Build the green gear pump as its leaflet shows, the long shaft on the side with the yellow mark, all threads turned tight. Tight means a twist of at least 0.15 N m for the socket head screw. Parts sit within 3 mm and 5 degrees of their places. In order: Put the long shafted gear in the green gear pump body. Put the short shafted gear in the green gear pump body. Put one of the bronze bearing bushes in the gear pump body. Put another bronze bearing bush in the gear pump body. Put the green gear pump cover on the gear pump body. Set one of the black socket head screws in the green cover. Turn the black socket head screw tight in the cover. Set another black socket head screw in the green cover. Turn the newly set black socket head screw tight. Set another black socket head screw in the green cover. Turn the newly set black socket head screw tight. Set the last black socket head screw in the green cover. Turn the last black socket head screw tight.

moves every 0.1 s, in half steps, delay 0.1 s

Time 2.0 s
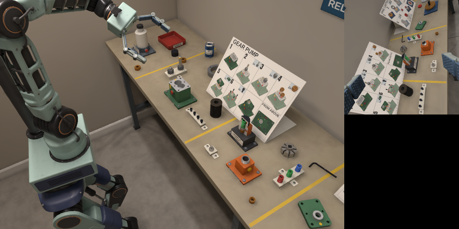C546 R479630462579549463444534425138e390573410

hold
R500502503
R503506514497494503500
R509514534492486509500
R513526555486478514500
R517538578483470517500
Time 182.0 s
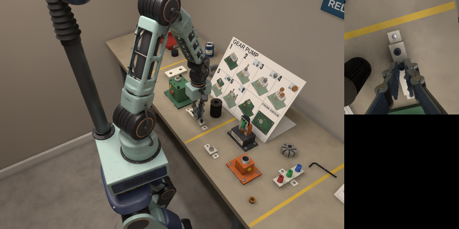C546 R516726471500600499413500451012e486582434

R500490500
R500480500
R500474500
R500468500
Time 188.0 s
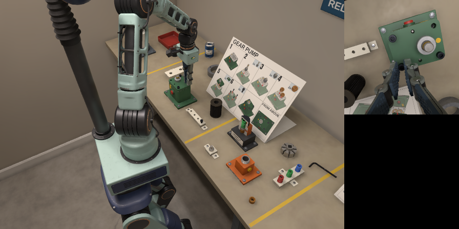C546 R506706509500600500463499593012e467585450

R503502500500612500500
R503502500500612500500
R503502500499610499500
R504502499499612499500
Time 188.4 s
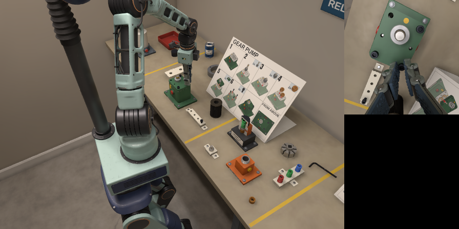C546 R506706509500600500545500589012e462586452

R504502499500612500500e468514519
R504502499500612500500
R504502499499602499500
R503502500499564499500
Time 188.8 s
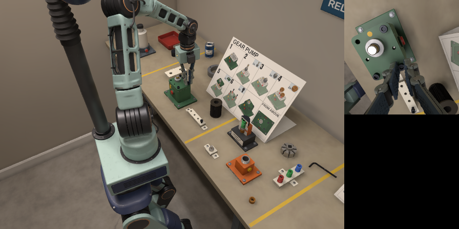C546 R506707509500600501598500518012e454589457

R503502500499524499500
hold
hold
R504502499500498500510
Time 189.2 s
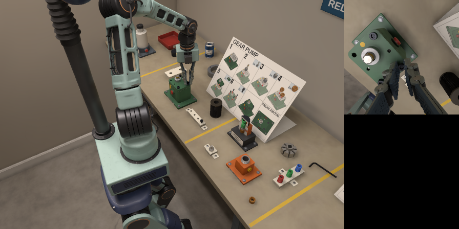C546 R506707509500600500600500507012e453590457

R504502499500498500507
hold
hold
R497500500500492500500
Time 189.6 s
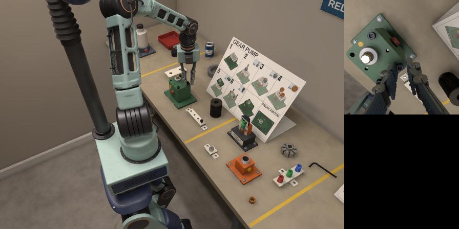C546 R507707509500600500600500507019e453590457

R497500500500450500500
R497500500500406500500
R499498499500388500500
R500498500500384500500
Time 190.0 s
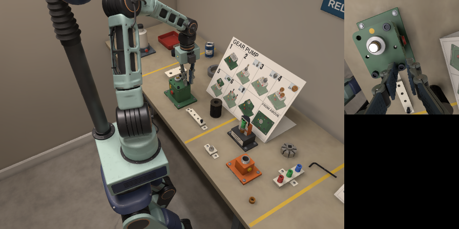C546 R506707509500600500585500552019e456589456

R500500500500384500500
R500500500500382500500
R500500500500382500500e522494488
R500500500501384501500
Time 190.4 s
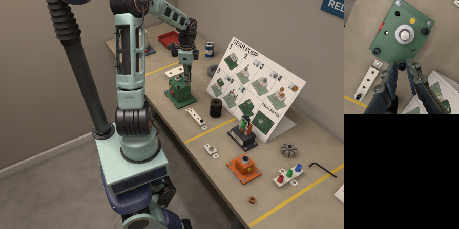C546 R506707509500600500513500599019e463586452

R500500500501386501500
R500500500500384500500
R500500500500384500500
R500500500500382500500
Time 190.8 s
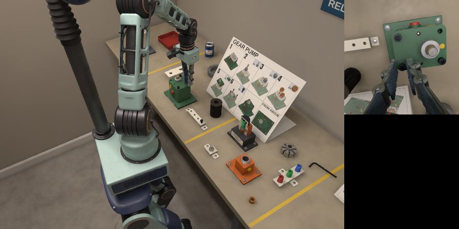C546 R506707509500600500432500573019e468585449

R500500500500384500500e517498491
R500500500500384500500
R500500500500384500500
R500500500501384501500
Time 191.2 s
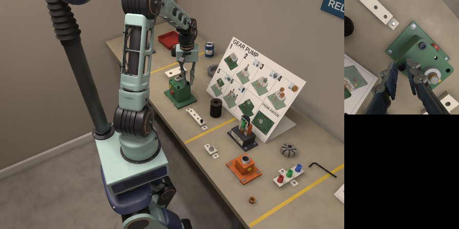C546 R506707509500600500400500493019e472585447

R500500500501386501500
R500500500500384500500
R500500500500382500500e517500494
R500500500500384500500
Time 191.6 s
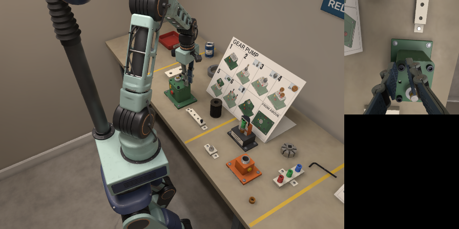C546 R506707509500600500452500412019e479584444

R500502500500384500500
R500502500500384500500
R500500500501382501500
R500500500501384501500
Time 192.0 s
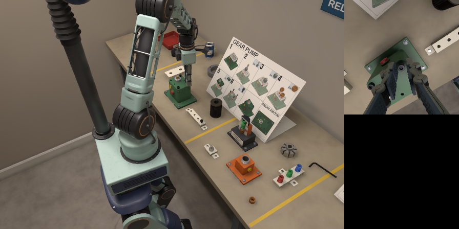C546 R506707509500600500527500404019e482585443

R501500499500386500500e518502490
R500500500501390499481
R499500501501432501500
hold
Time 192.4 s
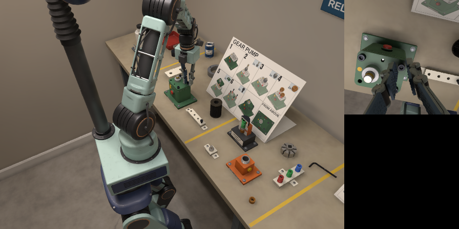C546 R506707509500600500589500455013e488586440

R501500501500498500500
hold
hold
R501500501500508500500
